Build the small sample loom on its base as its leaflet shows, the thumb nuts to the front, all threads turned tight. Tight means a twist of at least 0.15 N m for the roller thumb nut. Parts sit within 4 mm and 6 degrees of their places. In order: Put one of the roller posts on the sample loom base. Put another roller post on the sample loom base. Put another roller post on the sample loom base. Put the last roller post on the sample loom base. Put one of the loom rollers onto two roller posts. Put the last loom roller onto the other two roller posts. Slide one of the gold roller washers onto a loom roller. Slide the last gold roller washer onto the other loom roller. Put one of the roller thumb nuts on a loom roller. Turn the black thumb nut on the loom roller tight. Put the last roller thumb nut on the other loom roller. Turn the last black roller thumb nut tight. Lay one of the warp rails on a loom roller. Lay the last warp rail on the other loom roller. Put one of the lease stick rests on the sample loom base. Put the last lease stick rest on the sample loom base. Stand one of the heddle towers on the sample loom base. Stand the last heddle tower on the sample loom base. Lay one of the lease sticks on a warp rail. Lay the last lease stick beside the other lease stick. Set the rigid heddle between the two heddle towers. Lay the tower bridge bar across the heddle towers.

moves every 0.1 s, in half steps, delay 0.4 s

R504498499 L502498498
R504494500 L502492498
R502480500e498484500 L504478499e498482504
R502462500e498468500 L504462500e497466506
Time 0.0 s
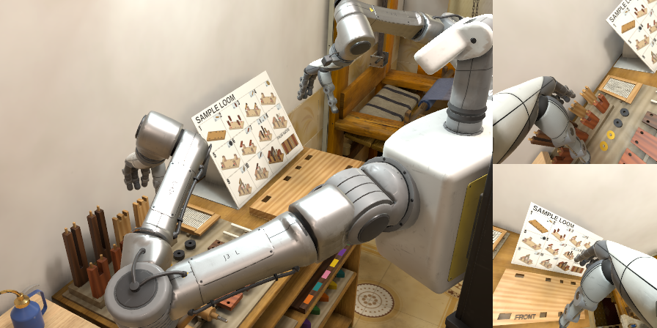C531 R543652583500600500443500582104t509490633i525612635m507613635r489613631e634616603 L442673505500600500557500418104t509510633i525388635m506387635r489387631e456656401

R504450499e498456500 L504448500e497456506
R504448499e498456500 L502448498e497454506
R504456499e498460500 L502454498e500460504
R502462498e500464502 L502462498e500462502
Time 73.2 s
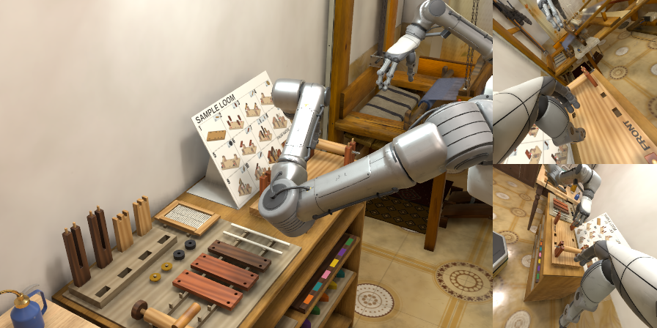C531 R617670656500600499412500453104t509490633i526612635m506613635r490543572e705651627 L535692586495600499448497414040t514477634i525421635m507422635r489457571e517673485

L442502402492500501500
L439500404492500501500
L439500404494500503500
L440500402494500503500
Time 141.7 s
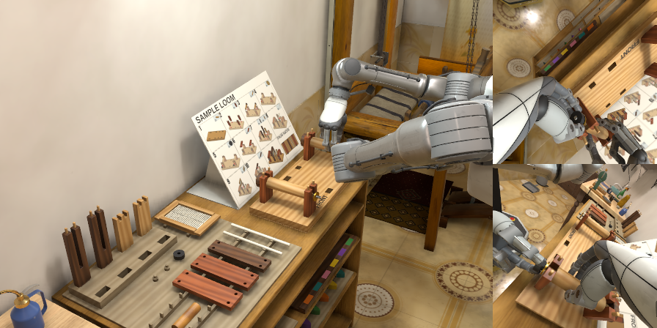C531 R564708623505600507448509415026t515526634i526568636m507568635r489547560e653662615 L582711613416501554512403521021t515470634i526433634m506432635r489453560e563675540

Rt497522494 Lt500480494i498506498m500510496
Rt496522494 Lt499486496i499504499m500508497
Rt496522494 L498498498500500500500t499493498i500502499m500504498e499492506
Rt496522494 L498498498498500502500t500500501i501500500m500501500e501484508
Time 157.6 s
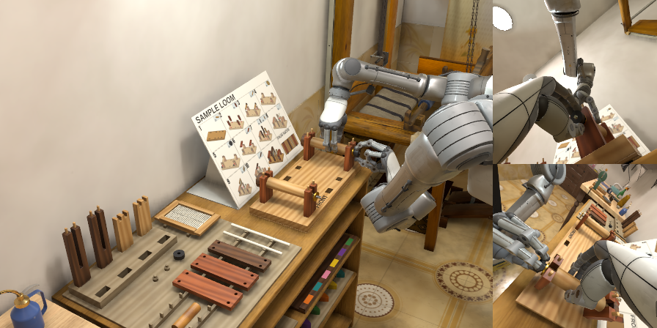C531 R564708623505600507447509415026t515526634i526568635m507568635r489547560e653662615 L582711614414501551496600491022t516468634i526431636m507429635r489457570e577698521

Rt495521494 L498496498411502553500t501480494i498511497r500500497e415466485
Rt495521494 L498496498411504553500t501480494r500499497
Rt495521494 L500496498411504553500t501480494r500499497e447462504
Rt495521494 L500496498411502553500t501480494r500499497
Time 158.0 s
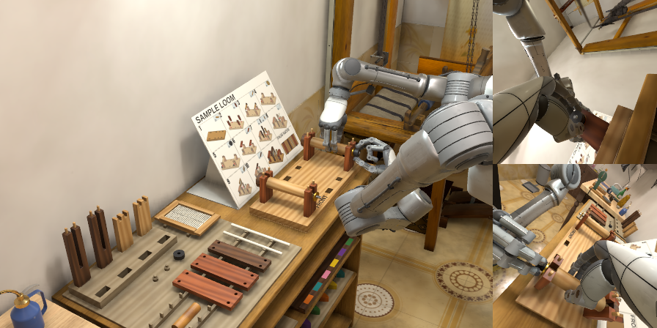C531 R564708623505600507447509415026t515526634i526568635m507568635r489547560e654662615 L582711614414501551466573441020t516468634i526432635m506430635r489457566e557695516

Rt495521494 L500496498413502554500t501480493r500499498e477458535
Rt495521494 L500496498413502554500t501480493
Rt495521494 L500496500411500553500t501480493r500498499e506452561
Rt495521494 L502496500411500551500t501481494
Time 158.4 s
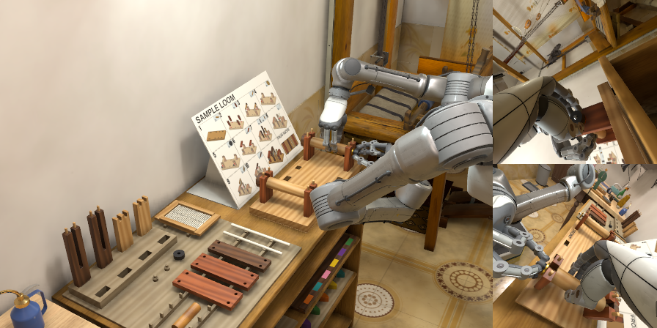C531 R564708623505600507447509415026t515526634i526568635m507568635r489547560e654662615 L582711614414501551449505414020t516467634i526432636m506430635r489456563e546687516

Rt495521494 L502496500411500551500t501481494
Rt495521494 L502496500411498553500t500481494
Rt495521494 L502496500411498553500t500480494
Rt495521494 L502496500411498553500t500480494
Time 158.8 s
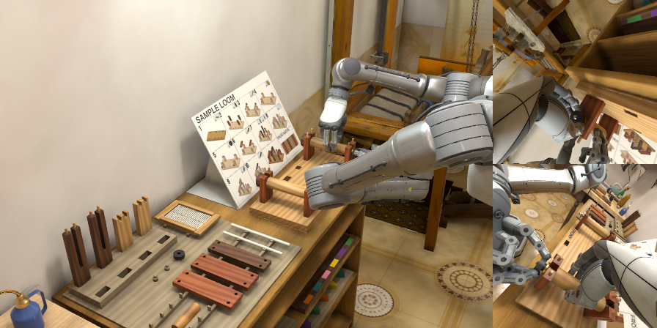C531 R564708623505600507447509415026t515526634i526568635m507568635r489547560e653662615 L581710614415500552460435435020t516467634i526432636m506430635r489454561e546678528

Rt495521494 L502496500417498548500t500480494m501509497
Rt495521494 L502498500428498543500t500480494e566458555
Rt495521494 L500498498450498530500t500480493e548450548
Rt495521494 L500498498476496513500t500479493
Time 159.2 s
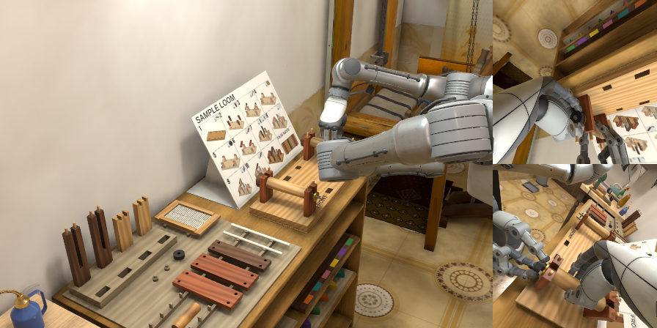C531 R564708623505600507447509415026t515526634i526568635m507568635r489547560e653662615 L582710614415500553494401491020t516468634i526432636m506430635r489453560e558669542

Rt495521494 Lt500479493
Rt495521494 Lt500479493
Rt495521494 L500498498500500500500t500479493
Rt495521494 Lt500479493
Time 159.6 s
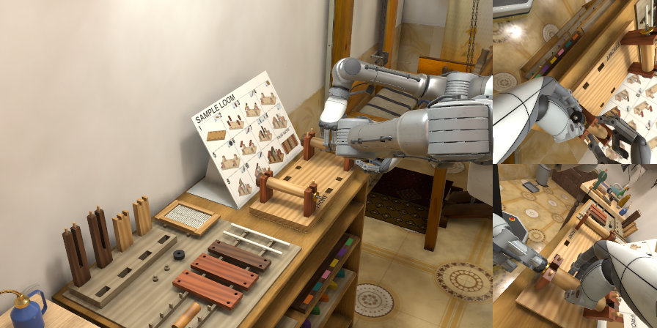C531 R564708623505600507448509415026t515526634i526568635m507568635r489547560e653662615 L582710614415500553522409535021t515468634i526433636m507430635r489453560e568661551

Rt495521494 Lt500479493
Rt495521494 Lt500489497i499505498m500505498
Rt495521494 Lt500501500i500501500m500501500e501488508
Rt495521494 L500498498513500492500i500499500m500499500e489478509
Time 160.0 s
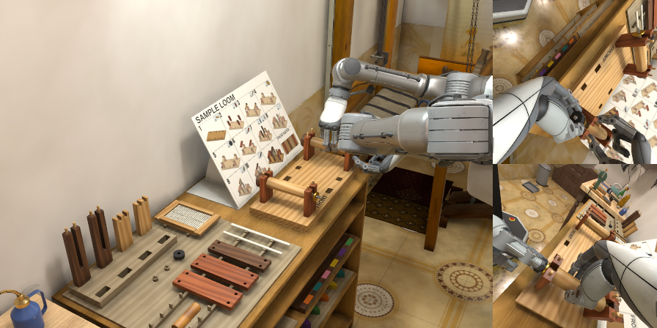C531 R564708623505600507447509415026t515526634i526568635m507568635r489547560e654662615 L582710614415501552522410537021t516468634i526433636m507430635r489453560e568661551

Rt495521494m499492497 L500498500537498476500
Rt495521494 L498498500561498461500t500500499i500499500m500499500
Rt495521494 L498498498578498453500i500499500m500499500
Rt495521494 L499498496587498448500t499504500i500495500m500495500
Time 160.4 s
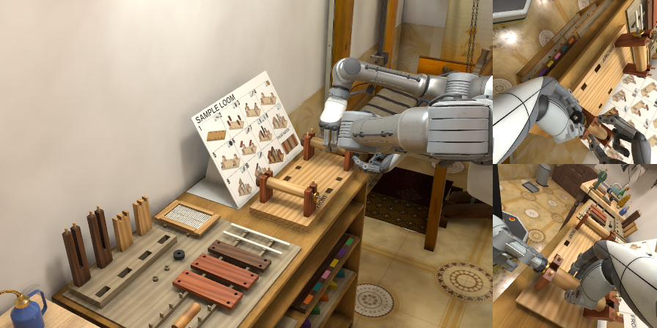C531 R564708623505600507447509415026t515526634i526568635m507568635r489547560e654662615 L582710614415501552521409536023t515470634i526432636m507430635r489453560e568660552

Rt495521494 L500498496589500447500t499505500i499492499r500502505
Rt495521494 L498498498591500447500t499506501r500503507
Rt495521494 L498500498591500449500t500502501i499497500r500503507
Rt495521494 L500500496591502451500t500499500r500501506
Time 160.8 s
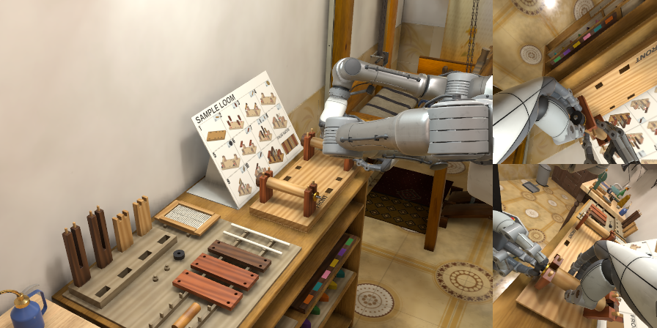C531 R564708623505600507448509415026t515526634i526568635m507568635r489547560e654662615 L582710614414502551488402482027t515472633i526429636m507427635r489453560e554663544

Rt495521494 L500500496591502451500i500501500r500500504
Rt495521494 L499500496591502449500
Rt495521494 L500502498591500449500e510548455
Rt495521494 L500502498591500451500r500500501
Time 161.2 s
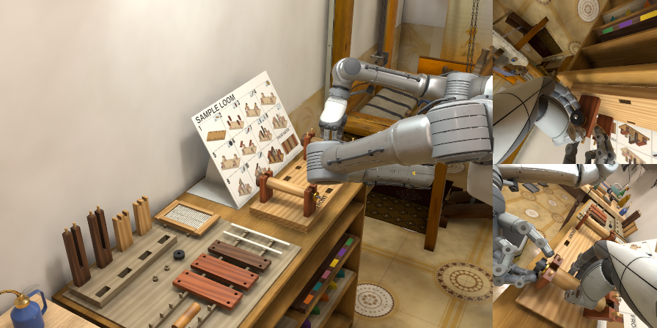C531 R564708623505600507448509415026t515526634i526568635m507568635r489547560e654662615 L582710614414502550457445429036t514476634i525423636m507424635r489457568e544674529

Rt495521494 L502502498591500451500e540542485
Rt495521494 L502502498591500451500
Rt495521494 L502500500591500451500
Rt495521494 L502500500589500449500e589536515
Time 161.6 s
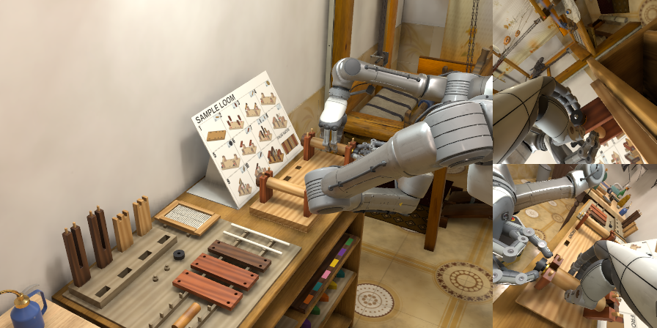C531 R564708623505600507447509415026t515526634i526568635m507568635r489547560e654662615 L581710614414503550450508414035t514474634i525424635m507424635r489456571e545683520

Rt495521494 L502498498589500449500
Rt495521494 L502498498585498452500e617530515
Rt495521494 L502498498574498457500
Rt495521494 L502500496552498470500
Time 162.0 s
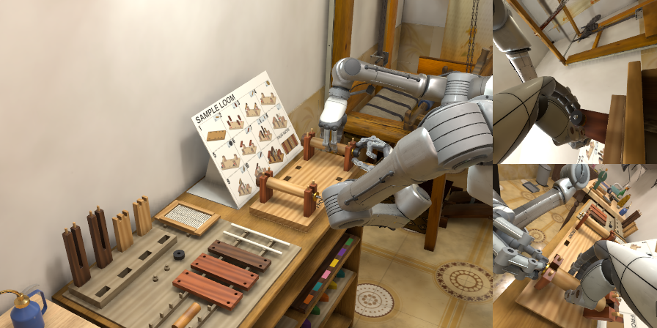C531 R564708623505600507448509415026t515526634i526568635m507568635r489547560e654662615 L581711614414502552471580448034t515474634i525424635m507424635r489456571e561694519

Rt495521494 L502500496524498487500
Rt495521494
Rt495521494 L498498498
Rt495521494
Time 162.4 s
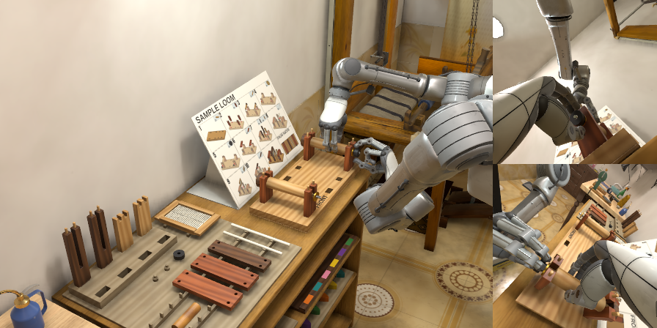C531 R564708623505600507448509415026t515526634i526568635m507568635r489547560e653662615 L582711614415501552499600497034t515474634i525424635m507424635r489456571e581698522

Rt495521494
Rt495521494 Lt500498500i500502500m499504500
Rt495521494 Lt501496500i500504500m499505500
Rt495521494 L500496498498500502500m500505500
Rt495521494 Li500504501m500505500
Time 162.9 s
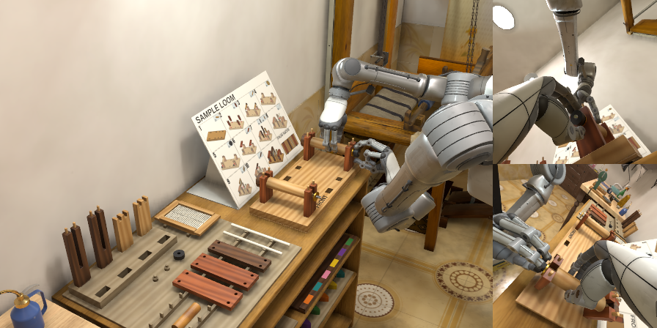C531 R564708623505600507448509415026t515526634i526568635m507568635r489547560e654662615 L582711614414501552500600499034t515474634i525424635m507424635r489456571e583698523

Rt495521494 L498498498500500500500t500497501i500504501m500505500
Rt495521494 Li500505500m500505500
Rt495521494 L500498498487500508500t500501500i500507499m500500499
Rt495521494 L500498498465500522500t500496499i500504499m500503499
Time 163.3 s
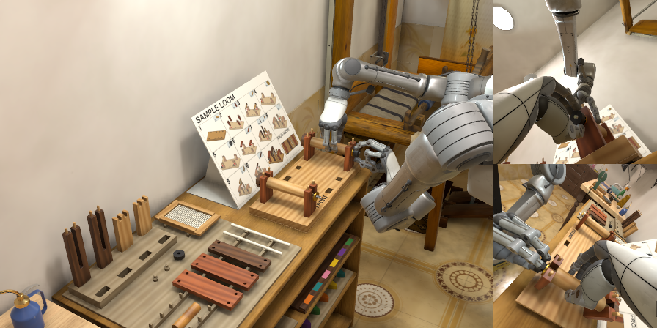C531 R564708623505600507448509415026t515526634i526568635m507568635r489547560e654662615 L582710614414501552500600498026t515471634i525428635m507429636r489456571e582698523

Rt495521494 L498498498441500535500t501487496i499508498m500507497r500500497
Rt495521494 L498500498424502547500t502479494i498510497m500511496
Rt495521494 L498500498413502552500t502478493i498512496r500500497
Rt495521494 L499500496411502553500t502479493i498513496m499511496r500500497e402470478
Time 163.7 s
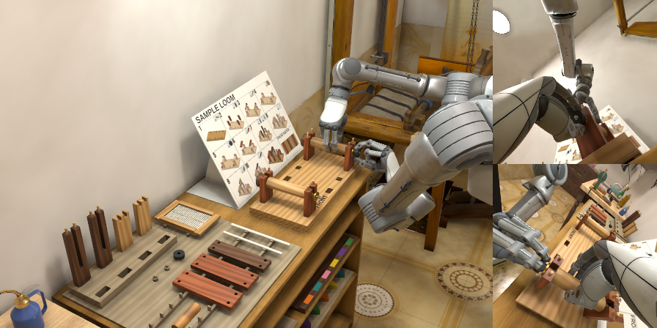C531 R564708623505600507448509415026t515526634i526568635m507568635r489547560e653662615 L582710614414501551493599487024t515471634i526431636m507431635r489456571e577698521

Rt495521494 L498498498410502555500t502479494r500500497
Rt495521494 L500498498410504555500t502479494r500500497e430464493
Rt495521494 L500498498411502553500t502479493r500500497
Rt495521494i498487495 L500496498411502553500t502479493r500499497e464464518
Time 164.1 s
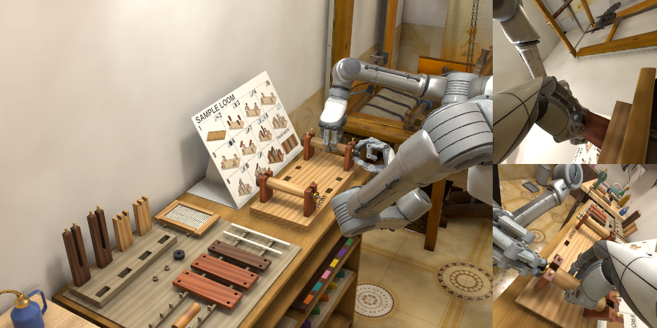C531 R564708623505600507448509415026t515526634i526568635m507568635r489547560e654662615 L581710614414501551463567435021t515468634i526431636m507432635r489456568e557694515

Rt495521494 L500496498411502553500t502479493r500499497
Rt495521494 L500496498411502553500t502479493r500499497e492454549
Rt495521494i498487496 L500496498411500553500t502480494r500499498
Rt494521494 L502496498411500553500t501480494
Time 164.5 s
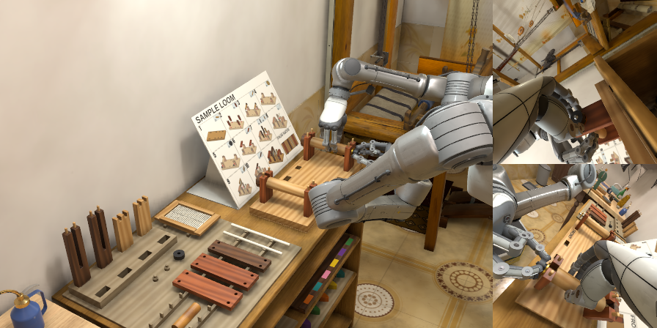C531 R564708623505600507447509415026t515526634i526568635m507568635r489547560e654662615 L581710614414500551449506414020t515468634i526431636m506433635r489456564e548689515

Rt494521494 L502496498411498551500t501480494r500498499e535452575
Rt494520494 L502496500411498551500t501480494
Rt494520494 L502496500411498553500t501480494
Rt494520494 L502496500411498553500t501479493
